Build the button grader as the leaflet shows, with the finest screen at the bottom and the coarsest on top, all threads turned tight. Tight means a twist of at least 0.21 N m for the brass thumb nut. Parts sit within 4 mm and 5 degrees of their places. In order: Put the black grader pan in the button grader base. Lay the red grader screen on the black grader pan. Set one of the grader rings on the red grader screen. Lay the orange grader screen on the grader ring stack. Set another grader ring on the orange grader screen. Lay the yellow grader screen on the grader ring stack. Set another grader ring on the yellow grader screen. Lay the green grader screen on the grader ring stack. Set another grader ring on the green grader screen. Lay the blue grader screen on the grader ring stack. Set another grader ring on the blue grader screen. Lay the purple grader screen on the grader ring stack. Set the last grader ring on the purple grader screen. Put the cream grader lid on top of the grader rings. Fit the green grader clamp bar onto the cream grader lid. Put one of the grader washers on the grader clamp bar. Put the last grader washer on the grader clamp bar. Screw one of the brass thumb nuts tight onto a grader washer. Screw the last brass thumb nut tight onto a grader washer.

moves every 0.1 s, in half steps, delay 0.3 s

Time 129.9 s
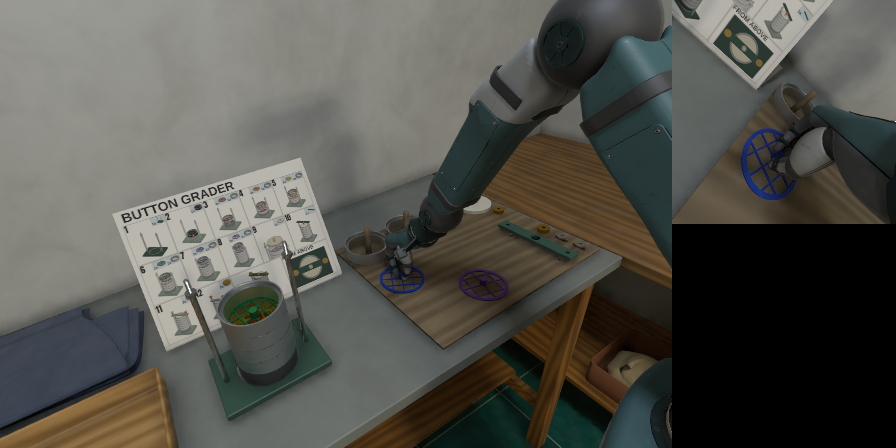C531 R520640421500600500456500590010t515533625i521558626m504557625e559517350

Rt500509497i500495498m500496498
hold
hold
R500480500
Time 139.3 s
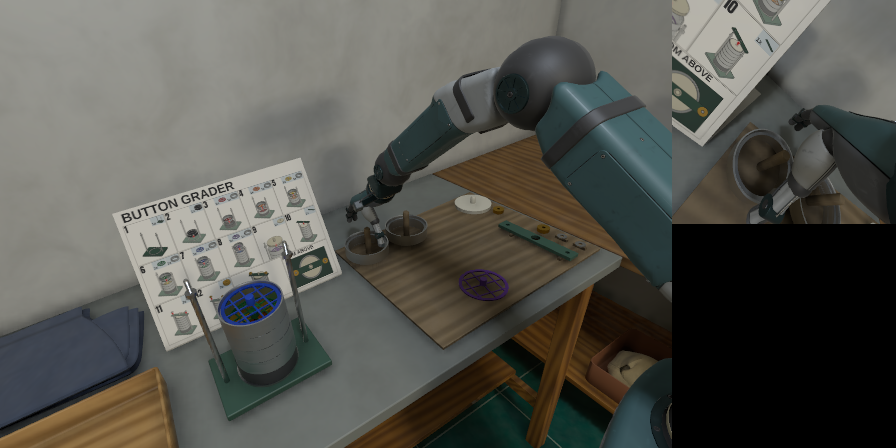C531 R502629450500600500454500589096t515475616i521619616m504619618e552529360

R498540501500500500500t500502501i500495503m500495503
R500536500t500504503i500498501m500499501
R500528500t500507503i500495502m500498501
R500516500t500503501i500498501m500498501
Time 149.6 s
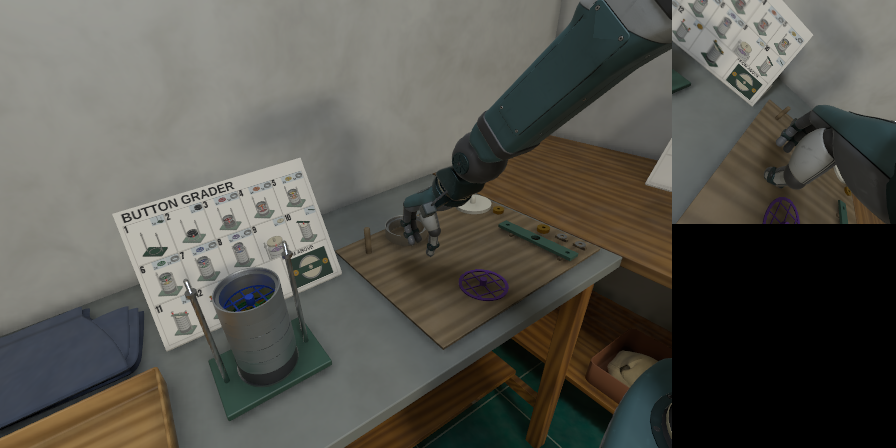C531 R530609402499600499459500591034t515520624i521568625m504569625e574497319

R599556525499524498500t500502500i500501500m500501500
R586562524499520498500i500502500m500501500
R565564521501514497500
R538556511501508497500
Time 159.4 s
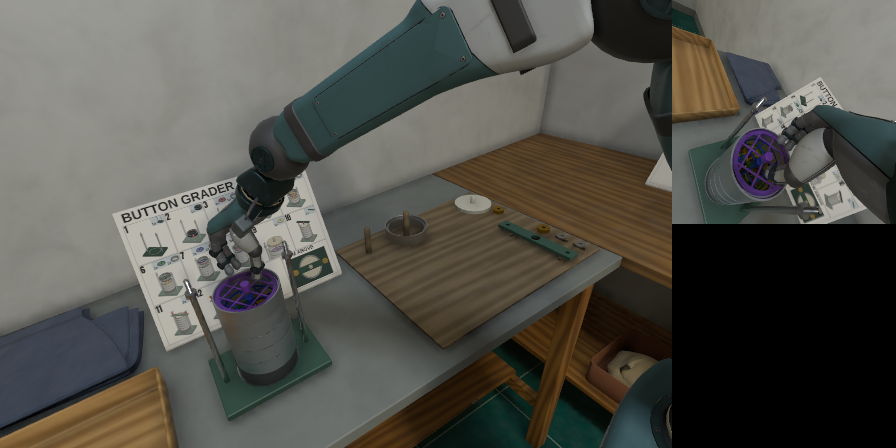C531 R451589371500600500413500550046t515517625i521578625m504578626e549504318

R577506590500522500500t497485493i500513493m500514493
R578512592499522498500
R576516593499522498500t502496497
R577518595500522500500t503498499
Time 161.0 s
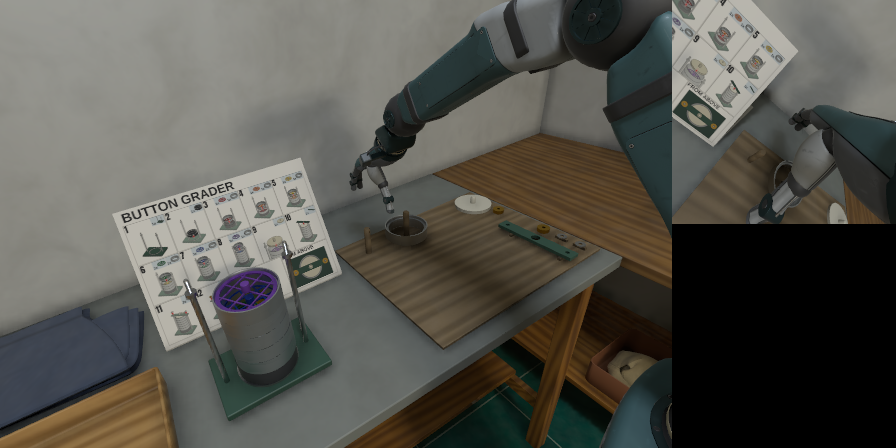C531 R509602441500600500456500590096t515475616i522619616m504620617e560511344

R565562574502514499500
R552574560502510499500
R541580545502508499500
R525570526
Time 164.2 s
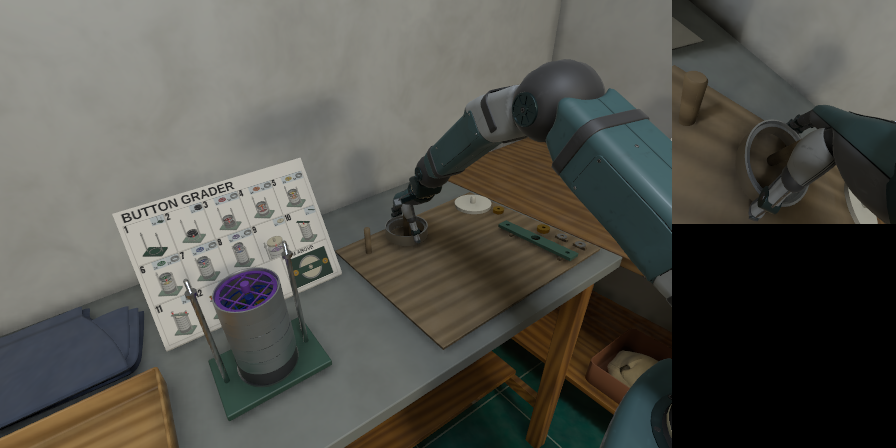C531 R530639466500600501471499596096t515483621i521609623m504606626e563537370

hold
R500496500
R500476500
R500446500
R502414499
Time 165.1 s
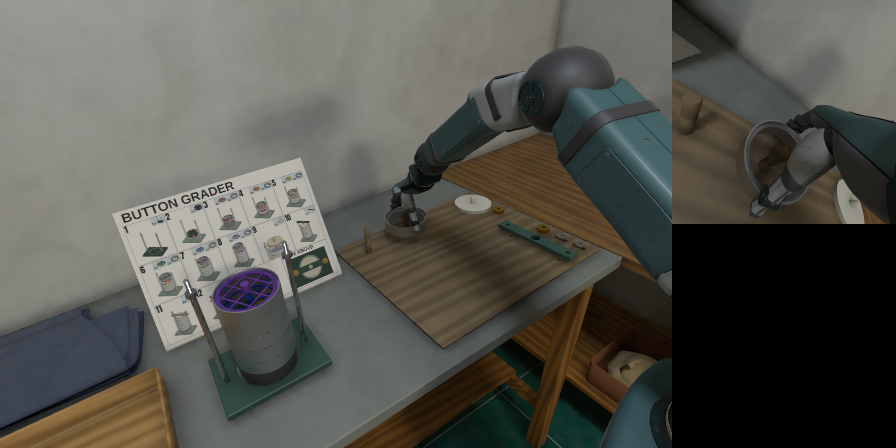C531 R530629466500600500471500596096t515483621i522610623m504606626e563532366

R460430452500492500500
R447432437500488500500
R438438427498486501500
R434444423498486501500
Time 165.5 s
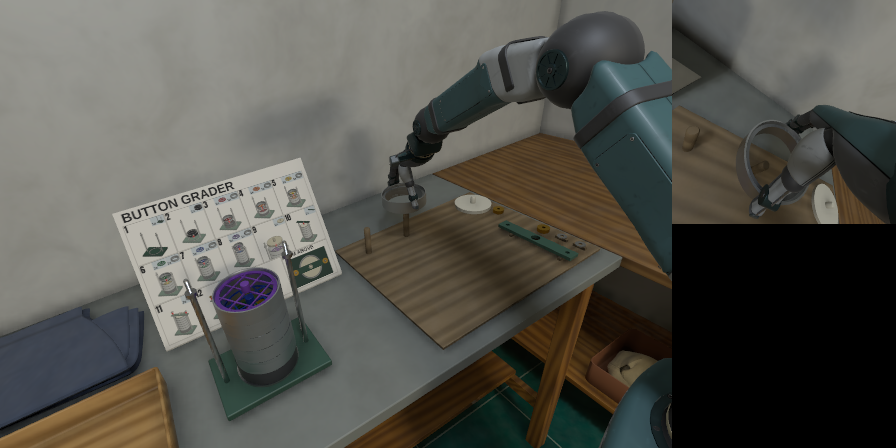C531 R528612464500600500470500595096t515483621i522610623m504606626e564524360

R433450421500484500500i498485504
R432452419500482500500
R429454418497482499500
R429456418497482499500
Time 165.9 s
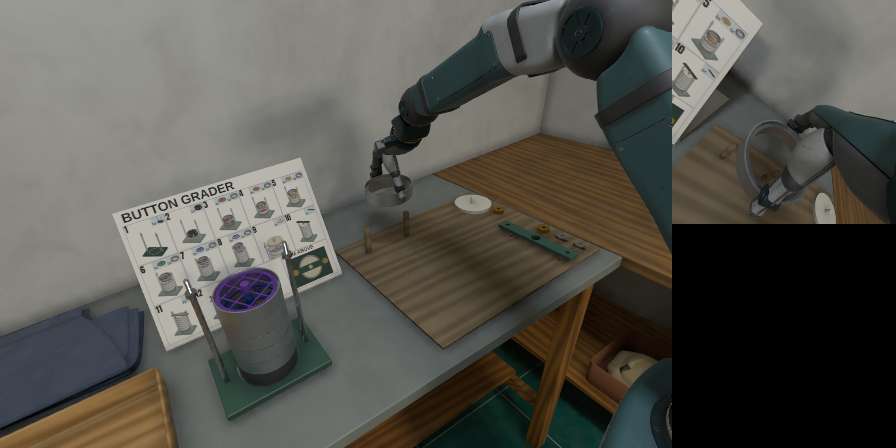C531 R516599450500600500461500592096t515483621i522609623m504606626e563514348

R427458419498482501500
R428460416498482501500
R428460414500482500500
R428462414500480500500
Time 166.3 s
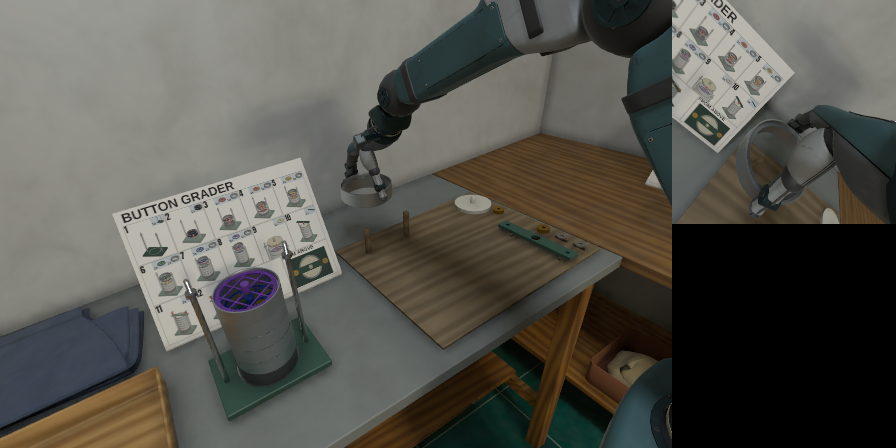C531 R502589433500600500450500586096t515484621i521608623m504606626e561507337

R426462415500480500500
R426464415498480501500t500525505i499488504m501491501
R425466413498480501500
R425468413500478500500
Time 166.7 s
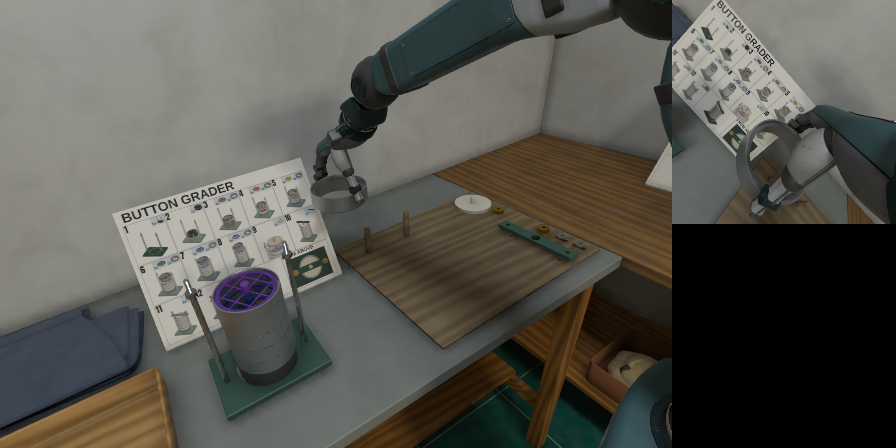C531 R488581416500600500438500579096t515484621i521608623m504606626e561503328

R426472411500478500500t499522505i499484505m501489501
R426476411498478501500
R423484410498480501500
R423492410498478501500
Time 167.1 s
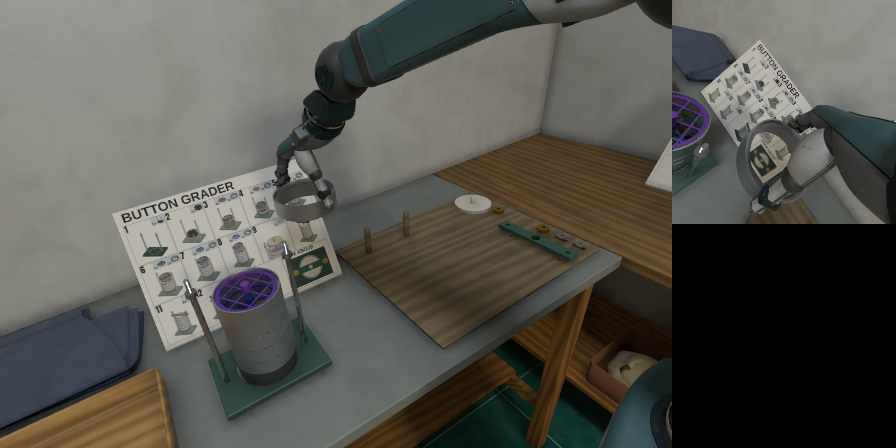C531 R474574399500600500427500569096t515485622i521611622m504607626e559501322

R431508417500480500500
R443526429500484500500
R459544449498490501500
R475562470500494500500t501524505i498486504m501490501
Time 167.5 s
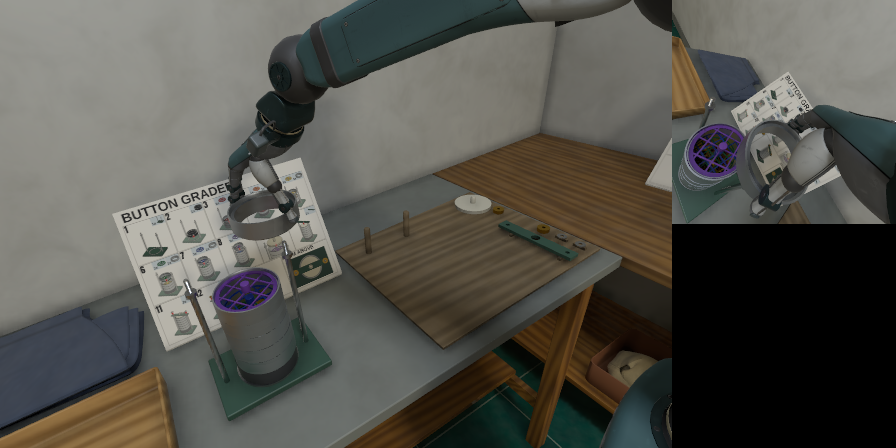C531 R458570381500600500418500557096t514484621i521610623m504607625e556501318

R490568487
R496556495
R499538498501500502500
R501518497
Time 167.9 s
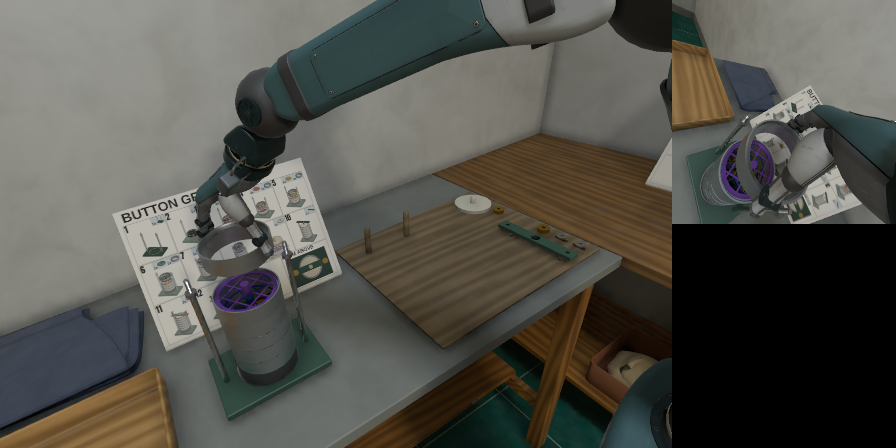C531 R450579370501600500413501549096t514484622i521609623m504607625e551503317

hold
R500498500
hold
hold
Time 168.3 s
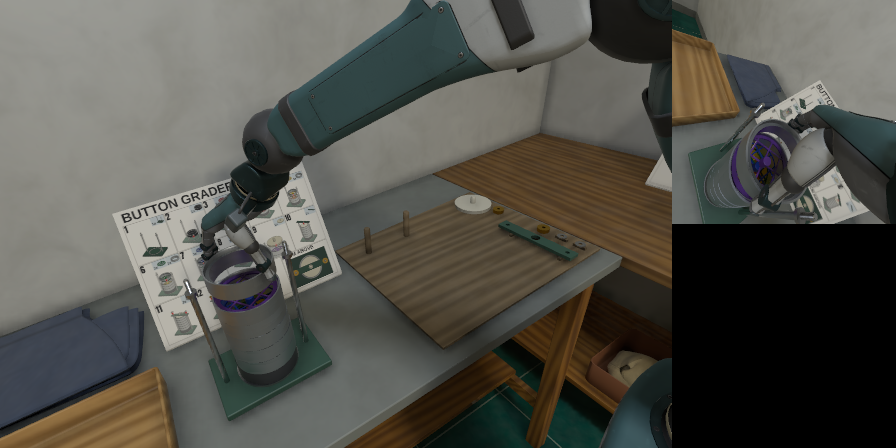C531 R449588369500600500413500548096t515485622i521609623m504607625e549504318

hold
R500502500
R502506499
R502508499
R502510499t499522505i499487504m501489501
R502510499
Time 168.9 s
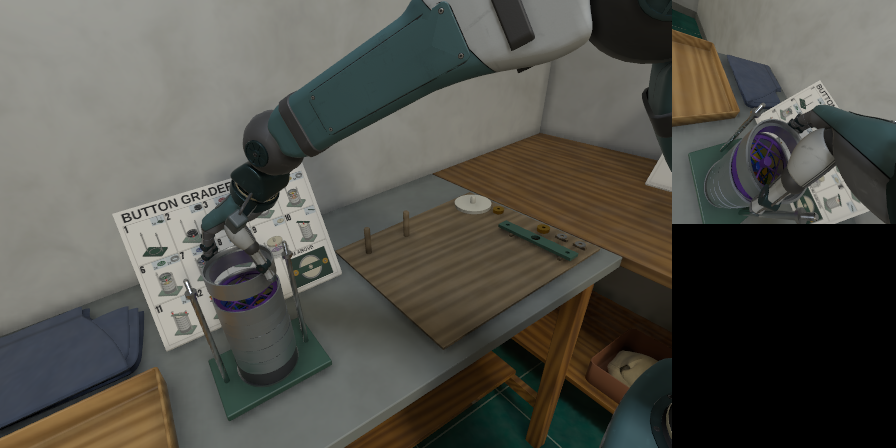C531 R449588369500600500413500549096t515485622i521609623m504607625e549504318

R503510501
R501510502
R500510500
R500510500
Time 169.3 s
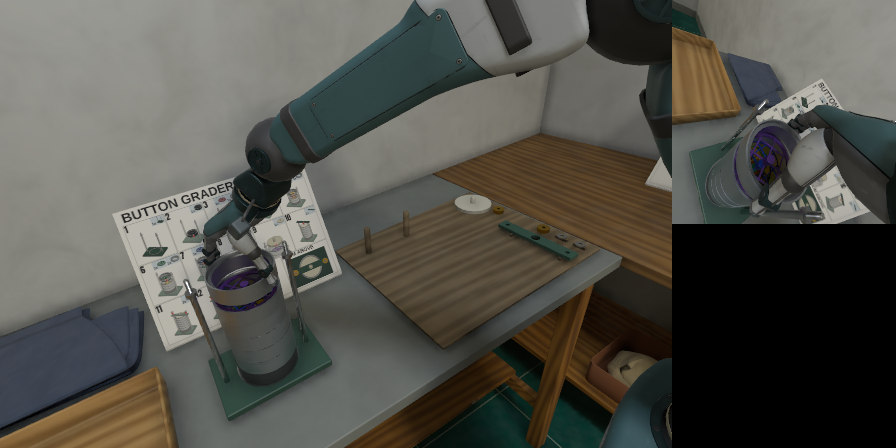C531 R449590369500600500413500549096t514484622i521609623m504607625e548505318

R500510500
R500508500
hold
hold
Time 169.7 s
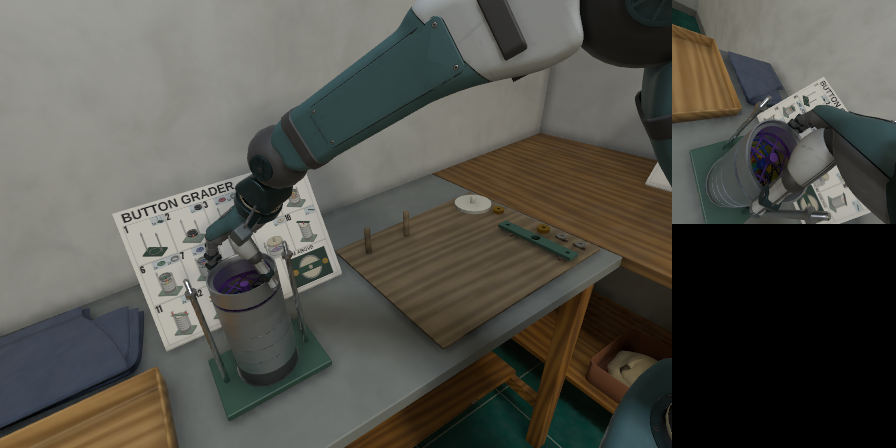C531 R450593369500600500413500549096t514484622i521609623m504607625e548505319

hold
Rt500511503i499494502m501495501
Rt501500500i500499500m500500501
Rt500498499i500502499m500502499
Rt500495497i500504497m500504497
Rt500492495i500510493m500507494
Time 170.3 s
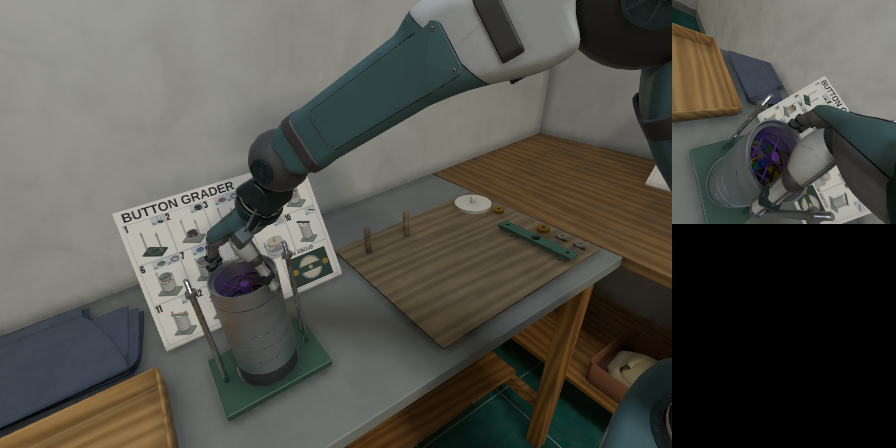C531 R449594369500600500413500549096t514484621i521610623m504607626e547505319

Rt498493495i500507495m500510493
Rt498497497
Rt501500499m500504498
R502490499i500499500
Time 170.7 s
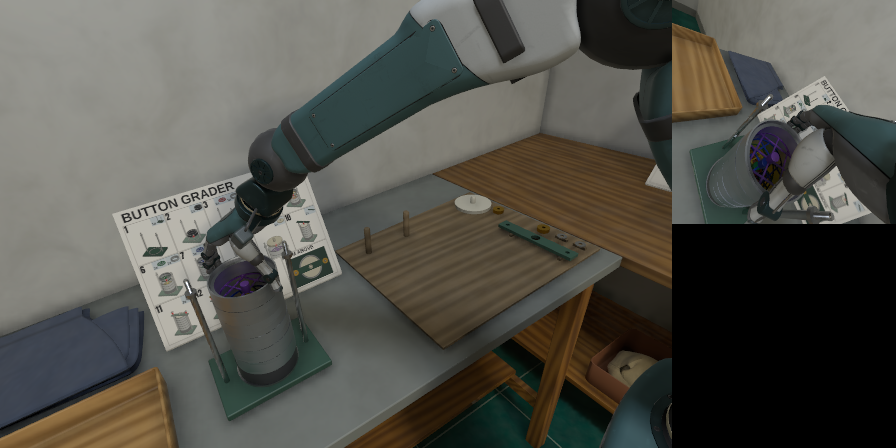C531 R449593369500600500413500549096t515477618i521616618m504613621e547505319

R502468499
R504454505500502500500
R511454510
R528464527500508500500t500508505i500491506m500488507
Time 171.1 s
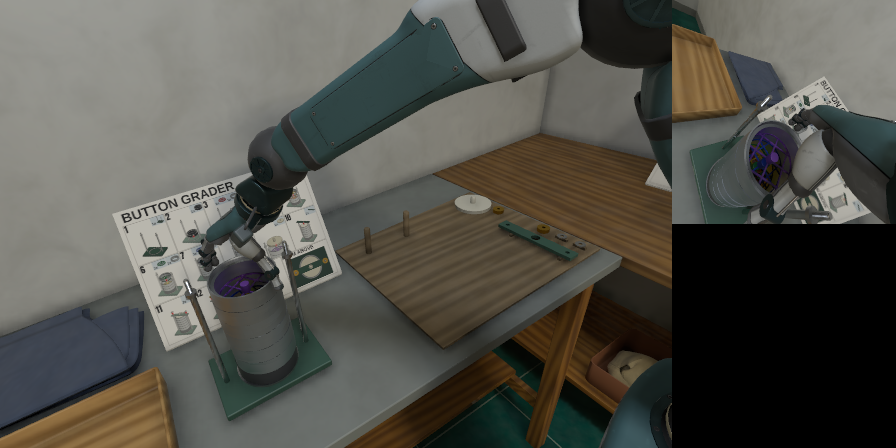C531 R450592369500600500413500549096t515476616i521617617m504618618e547505319

R551474549500514500500t500511507
R571486569500518500500t500511506i500490506m500488505
R582498577499520498500i500489504m500488502
R586506582499522498500t500513503i500489503m500489501
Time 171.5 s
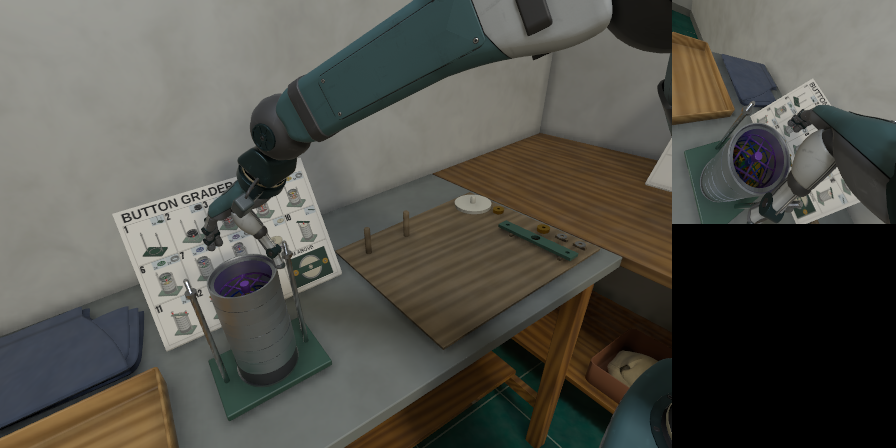C531 R453583373500600500415500552096t515479619i521613620m504613622e551503318

R587510583500522500500t500511502m500487501
R587512583500522500500t500507501i500487501m500488500
R587514583500524500500t500506500i500488500m500489500
R588518585500524500500t500510500i500489500m500488500
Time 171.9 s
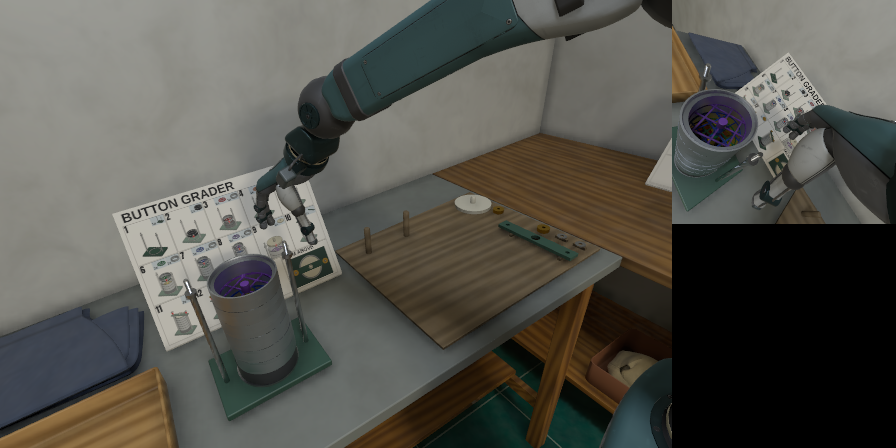C531 R470583388500600500423500564091t515493624i521600625m504598625e558501319

R589520584502522499500t500511500i500490500m500488500
R589520583502522499500t500510500i500488500m500488500
R589520583500522500500t500510500i500489500m500489500
R587522583500522500500t500510500i500489500m500494500
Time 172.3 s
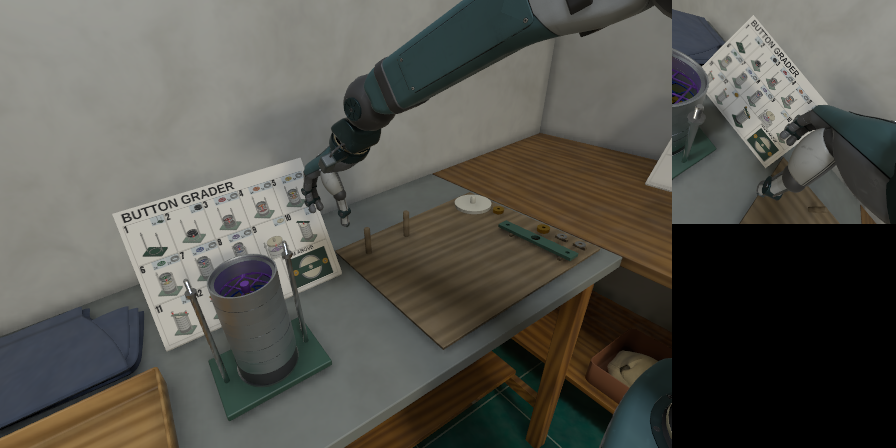C531 R487586405500600500435500576066t515504625i521586626m504583626e562501323

R587522583500522500500t500510500i500494500m500496500
R588524581500522500500t500510500i500496500
R590524580502520499500t501503499i500495499m500497499
R588524581502520499500t500504500i500499500m500499500
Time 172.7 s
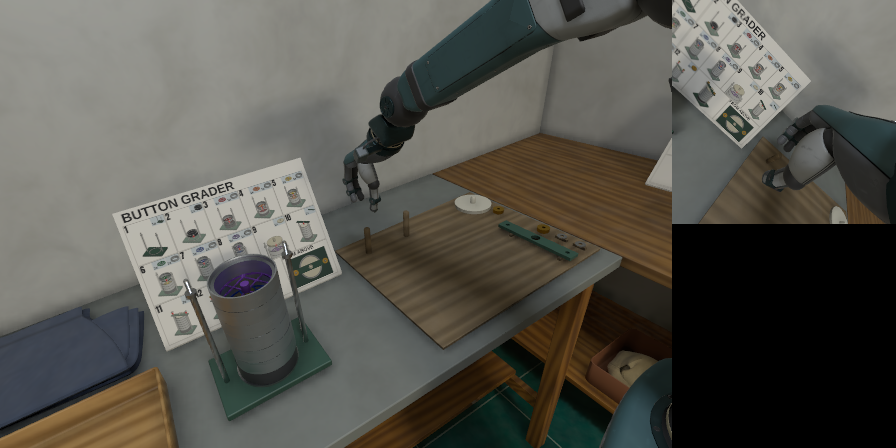C531 R504591422500600500448500586041t515516625i521572626m504571626e564502329

R588524581500520500500t500502500
R588524581500520500500m500501500
R588526581502518499500
R587526579502518499500
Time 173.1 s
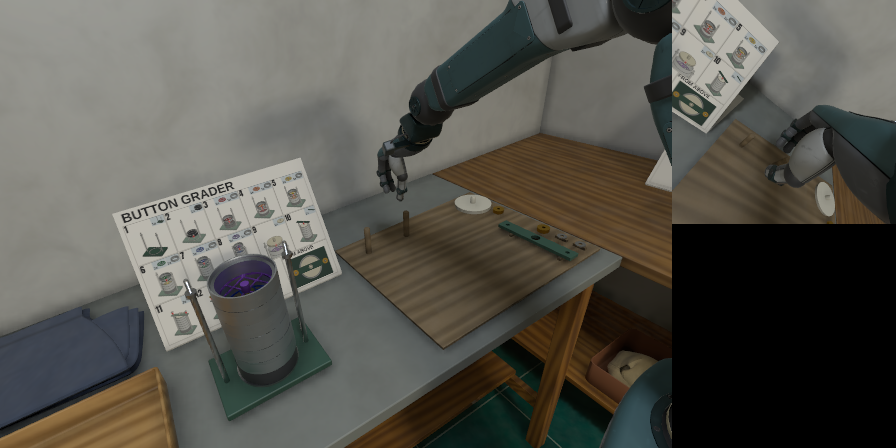C531 R521596438500600500462500592031t515523624i521568625m504569625e567506338

R587528579502518499500
R587528579500516500500
R584528578500516500500
R584530578502516499500
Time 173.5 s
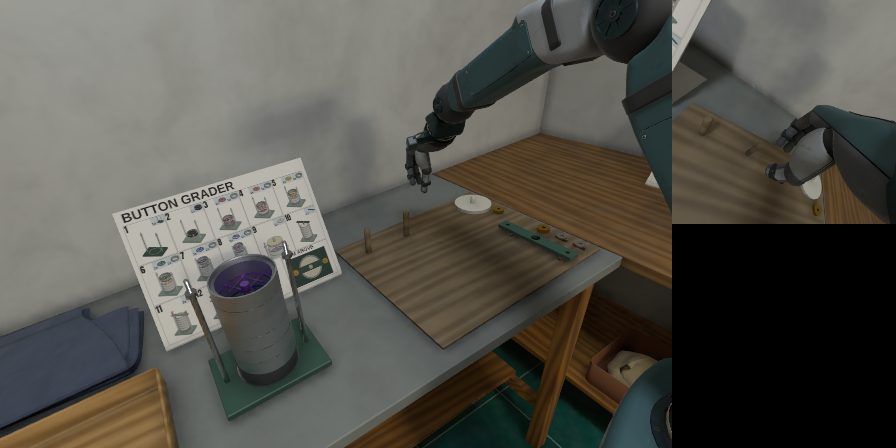C531 R539601454500600500475500597031t515524625i521569626m504569625e570512348

R586532577502516499500
R586534577502514499500
R583536576502514499500
R581540575502514499500
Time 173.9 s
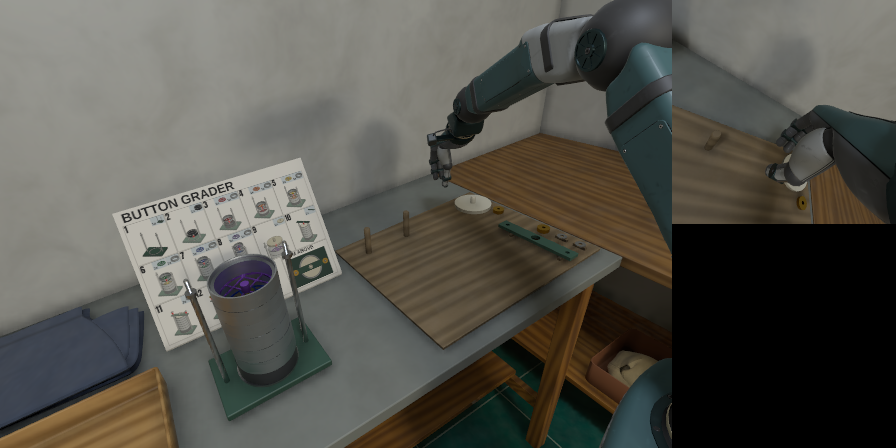C531 R556607471500600499486501599031t515524625i521569626m504569625e574521360

R580544573502512499500
R573548568502510499500
R564554558502510499500
R543552542
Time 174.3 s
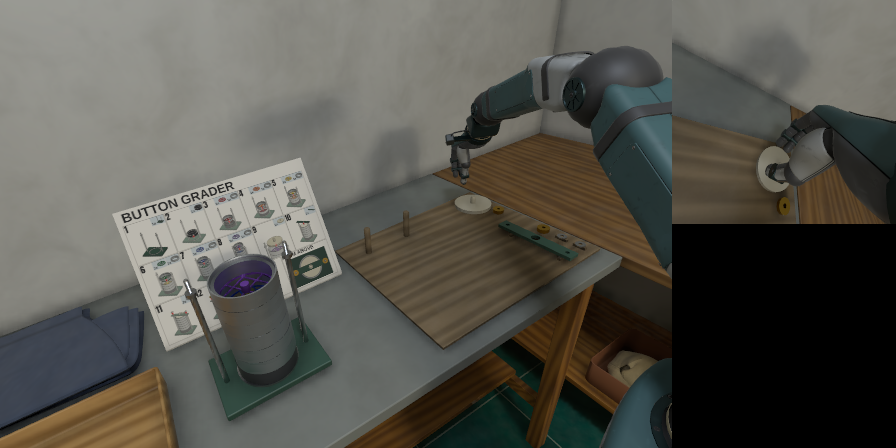C531 R572615487500600499496501600031t515524625i521569626m504569625e580536372

R523548520
R507532506502502499500
R503514501
hold
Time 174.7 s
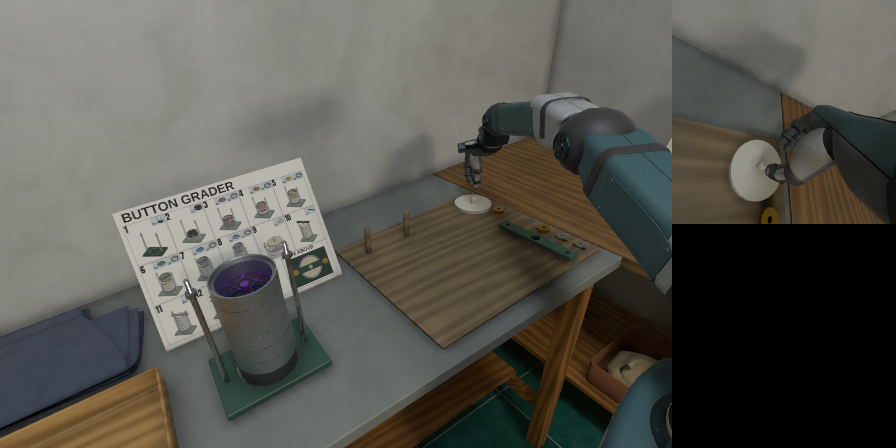C531 R583626497500600499501501600031t515524625i521569626m504569625e585557381

R500500500500500500500
hold
hold
R497518499
R497536499t500505500i500496500m500495500
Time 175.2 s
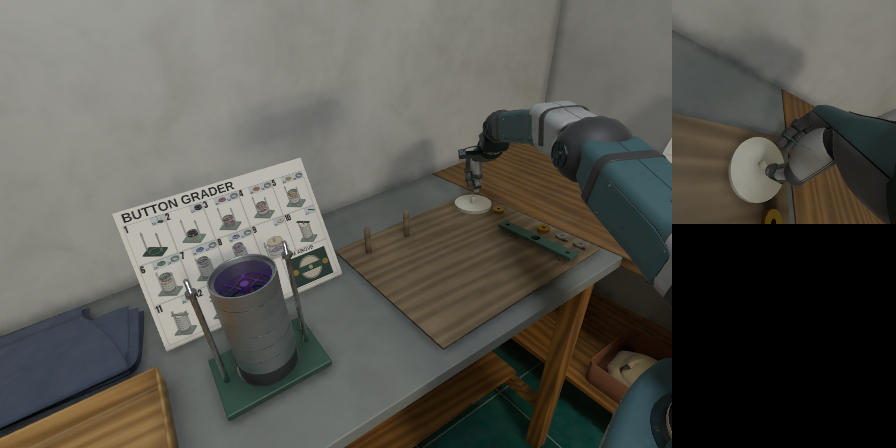C531 R584629497500600500502500600031t515524625i521569626m504569625e585560382

R497546499t500506499i500496499m500499500
R498542501t500504500i500496500m500496500
R499526498t500506498i500496499m500498499
Rt500499500i500501500m500499500
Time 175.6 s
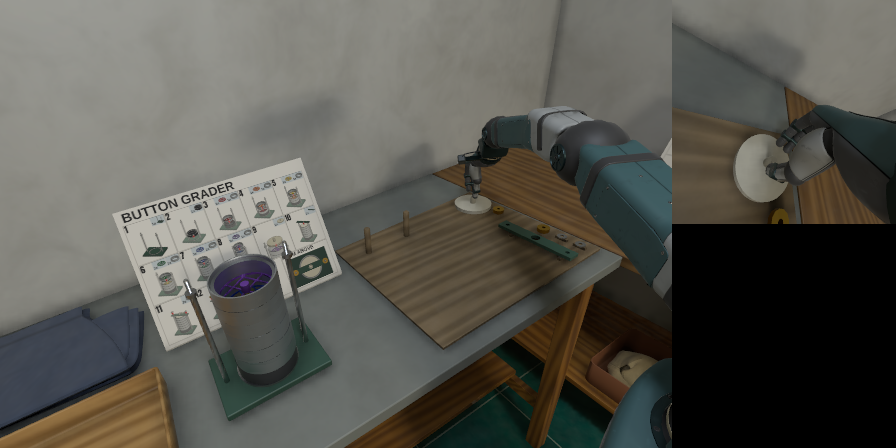C531 R584634497500600500502500600026t515526625i521567626m504567625e585562382

Rt500499500i500501500m500499500
Rt500501501i500497501m500496501
Ri500496500
Rt500504500i500495500m500495500
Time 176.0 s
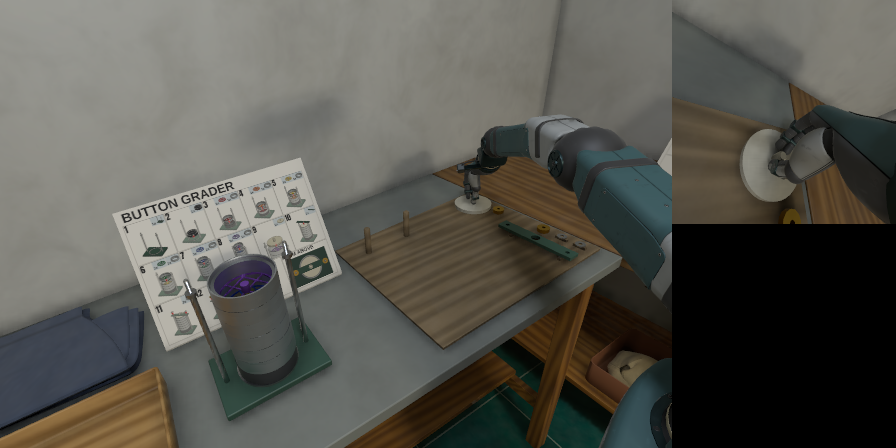C531 R584638497500600500502500600020t515530624i521565625m504565625e585564382

Rt500505500i500494500m500494500
Rm500494500
Rt500504500i500494500m500494500
Rt500499500i500493500m500500499
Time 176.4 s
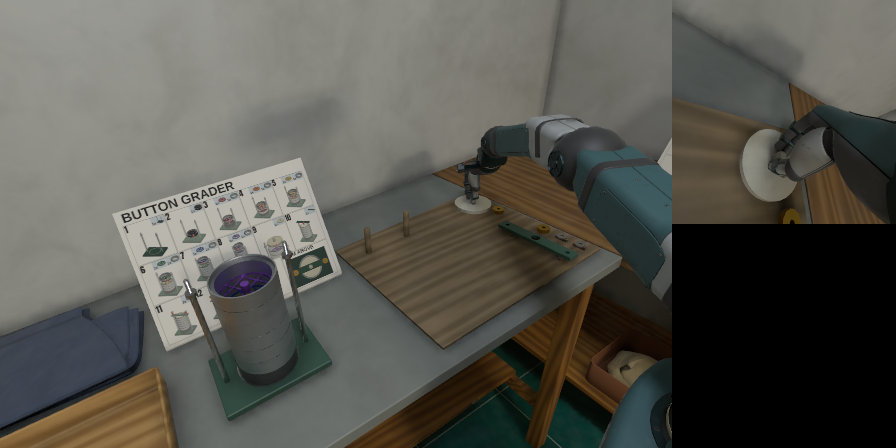C531 R584638497500600500502500600013t515532624i521561625m504560626e585564382

Rt500504499i500497499m500497499
Rt501512497i500494497m500495498
Rt501517495i499494496m500494498
Rt501515495i499493497
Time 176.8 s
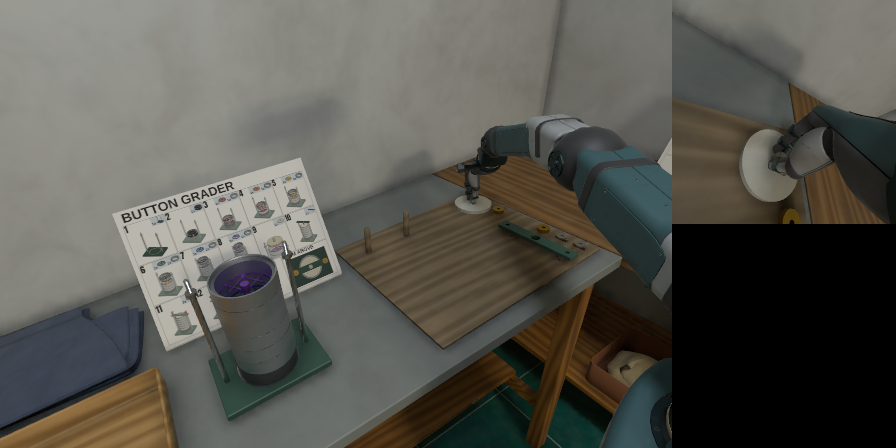C531 R584638497500600500502500600009t515532625i521555627m504557626e585564382

Rt501515495i499492497m501493497
hold
hold
R497480499
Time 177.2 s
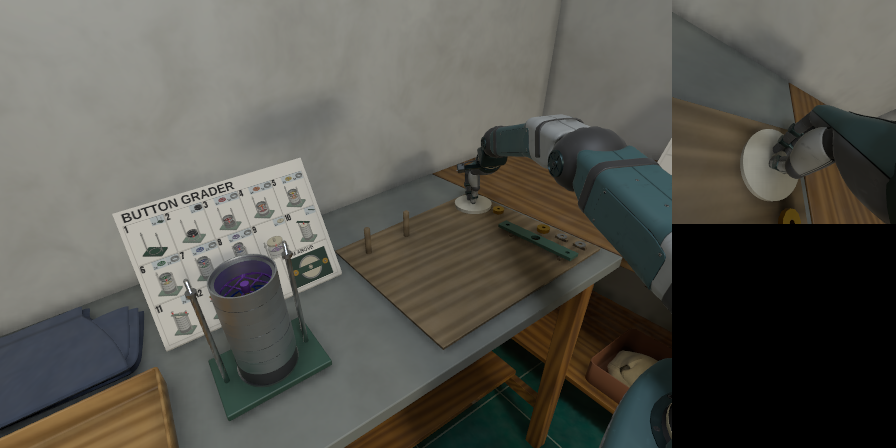C531 R584638497500600500502500600006t516535624i521555625m504557626e585564382

R493456494500498500500
R475434479500496500500i499491497
R457424460500494500500
R441424443500492500500t501517494i499490496m500492496
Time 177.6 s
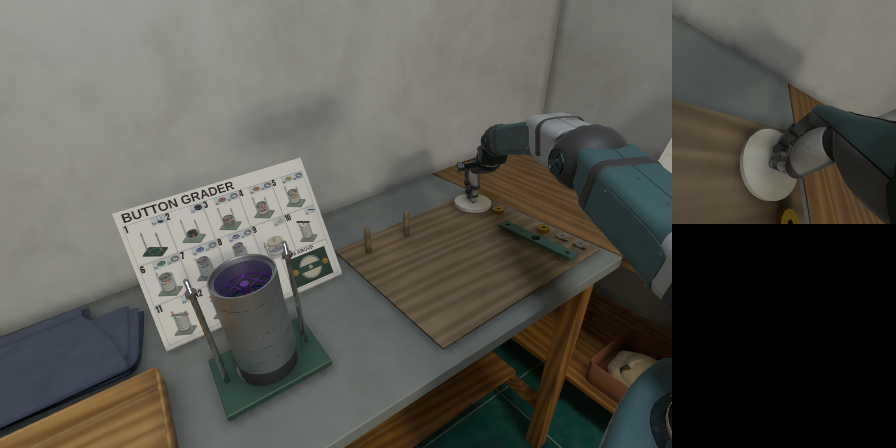C531 R583636497500600500502500600006t516535625i521555625m504557626e585563382

R433430436500490500500t501519493i500489495m500491496
R426438430500488500500i500488495
R425444429497488499500
R423448428497486499500t501519493i498490496
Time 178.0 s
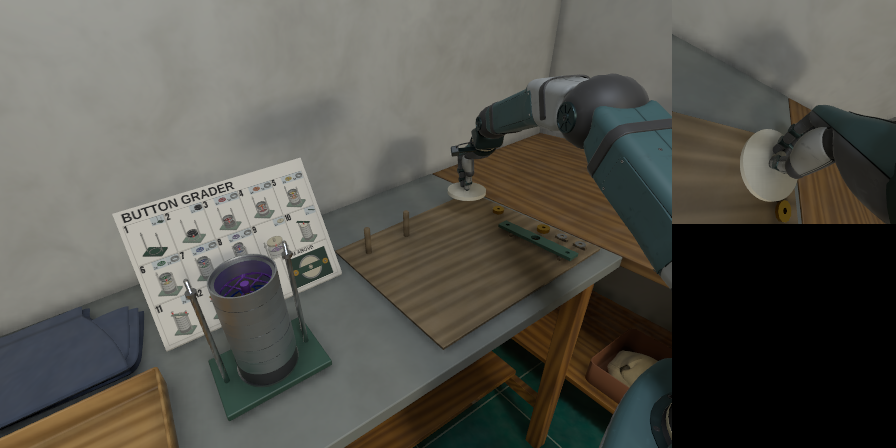C531 R574621488500600501497499600006t516535625i521554625m504557626e582545376

R420450427498486501500
R419454425498486501500
R417456426498486501500
R417456426500484500500
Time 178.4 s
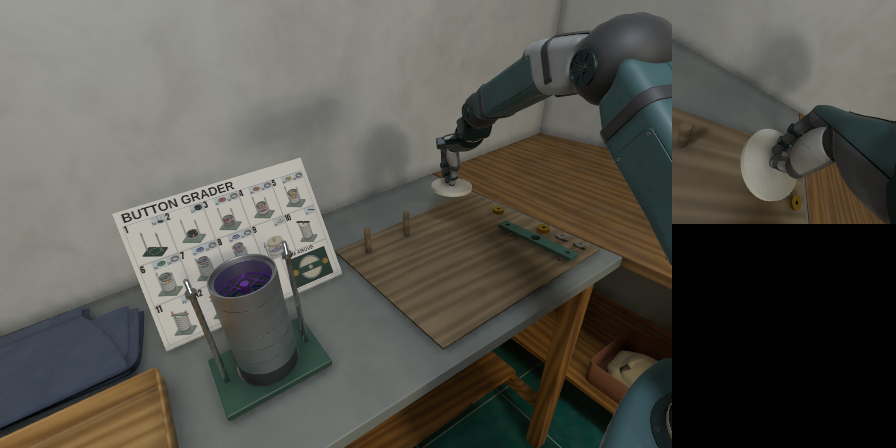C531 R559610473500600501487500599004t516536624i521552625m504557626e577527365

R417458426500484500500m501490495
R417458424498482501500
R415460425497482499500
R415462425498482501500
